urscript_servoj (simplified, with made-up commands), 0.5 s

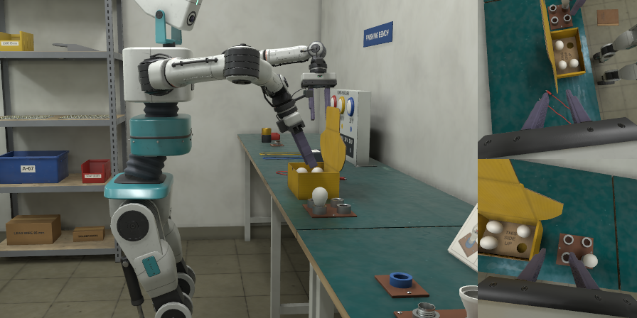R joints 97 43 -105 115 -114 71 76, 514 -166 139, 43 1 -90, 2 -100 0, 60. L joints 103 26 -97 48 -67 90 -66, 616 195 253, 1 -26 -97, -100 -2 0, 45. Torso joints 380. Base. Camera 215 -1750 393, 5 99 -15, 100 -5 0
right: servoj([1.6990, 0.7586, -1.8276, 2.0037, -1.9898, 1.2421, 1.3266])
right: rq_move(136)
left: servoj([1.7924, 0.4503, -1.6927, 0.8458, -1.1656, 1.5726, -1.1449])
left: rq_move(166)
set_torso([0.380])
set_base([0.000, 0.000, 0.0000])

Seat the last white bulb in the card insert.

right: servoj([1.7032, 1.0592, -1.8879, 2.0302, -1.9963, 1.1225, 1.0756])
right: rq_move(130)
left: servoj([1.7945, 0.4493, -1.6925, 0.8430, -1.1653, 1.5756, -1.1457])
set_torso([0.379])
set_base([0.000, 0.000, 0.0001])
